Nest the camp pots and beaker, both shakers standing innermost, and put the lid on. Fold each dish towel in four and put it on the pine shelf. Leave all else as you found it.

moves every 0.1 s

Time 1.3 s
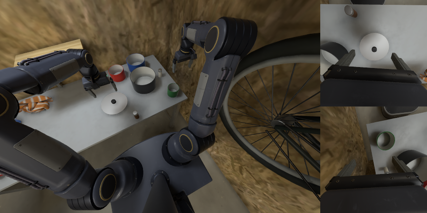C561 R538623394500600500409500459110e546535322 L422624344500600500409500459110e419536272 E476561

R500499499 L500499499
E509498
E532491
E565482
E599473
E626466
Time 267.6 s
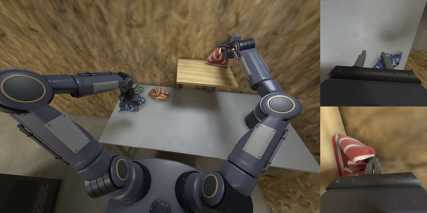C551 R605573437512537592505407537003e601569306 L459635353500600500402500522045e421540295 E508552

R499498498
hold
hold
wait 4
R499498498
R498496497498500500500
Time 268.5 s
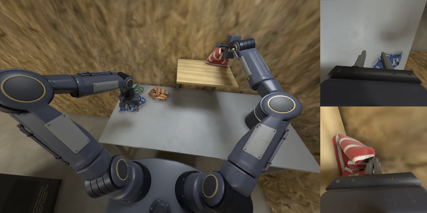C551 R605573437512538592505407537003e601569306 L459635353500600500402500522045e421540295 E508552

R497493494495501500500
R496491492493500501500
R496489490492500501500
R495488489491500501500
R495488489491501501500
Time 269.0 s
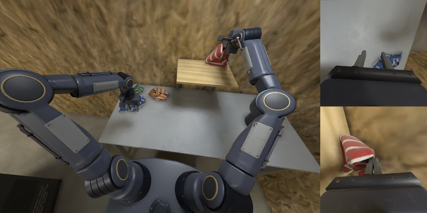C551 R603569433511548587506413548003e596567308 L459635353500600500402500522045e421540295 E508552

R495490490492500501500
R496493492494500501500
R497495494496500501500
hold
R500498497499500500500
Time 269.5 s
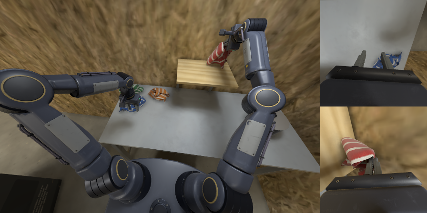C551 R602566430510557582507418556003e589565311 L459635353500600500402500522045e421540295 E508552

R500499498
hold
hold
R500499497
R499498494
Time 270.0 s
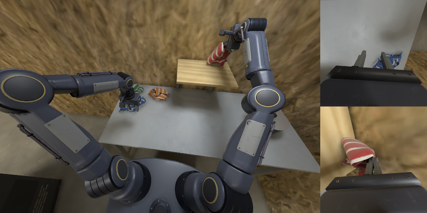C551 R602566430511557581507418557003e589565311 L459635353500600500402500522045e421540295 E508552

R498497489499500500500
R497496484498500500500
R496496478
R495495473497500501500
R494494468496500501500
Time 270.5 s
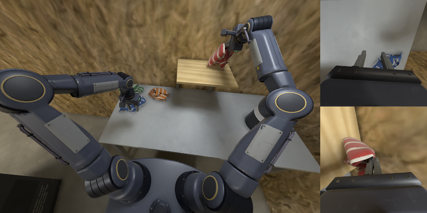C551 R600564421511560579508420559003e596560303 L459635353500600500402500522045e421540295 E508552

R492494466496500501500
R491495464495500501500
R490496464494499501500
R488497465494499501500
R487498465493500501500
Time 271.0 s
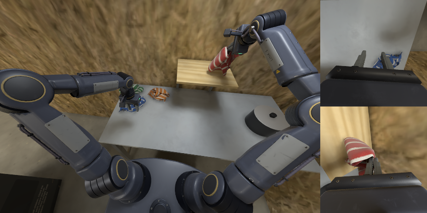C551 R595562403510567574508425566003e602552289 L459635353500600500402500522045e421540295 E508552

R486500465492500501500
R485501465491500501500
R485502465490500501500
R484502465490500502500
R483502465490500502500
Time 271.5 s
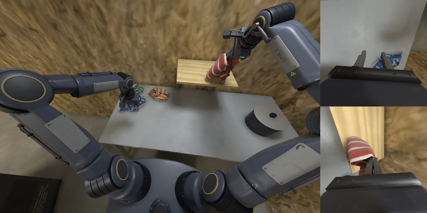C551 R588563386508578563510437577003e602546279 L459635353500600500402500522045e421540295 E508552

R483502465490500502500
R484502465490500501500
R485503465490500501500
R484504467490500501500
R484506469490500502500
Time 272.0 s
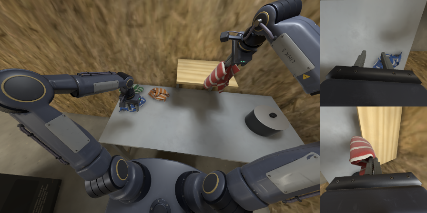C551 R580565369507587549511451586003e600541271 L459635353500600500402500522045e421540295 E508552

R485510473490500502500
R486515477489500502500
R486521482488500501500
R487526487488500502500
R488530491488500502500
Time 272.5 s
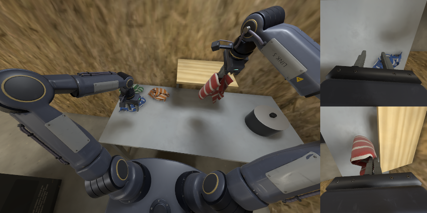C551 R573575360504595531512469594003e599541271 L459635353500600500402500522045e421540295 E508552

R489532493487500502500
R488533495487499502500
R488534495487500502500
R489533495488500501500
R489533495488500501500
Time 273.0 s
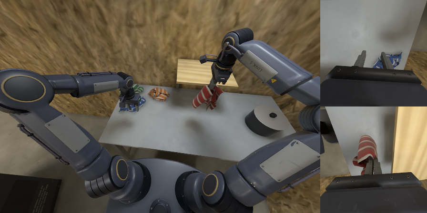C551 R567593358502600509513491599003e600546282 L459635353500600500402500522045e421540295 E508552

R489533495487500502500
R489533495487500502500
R490529495489500502500
R490526495490500502500
R492521496492500501500
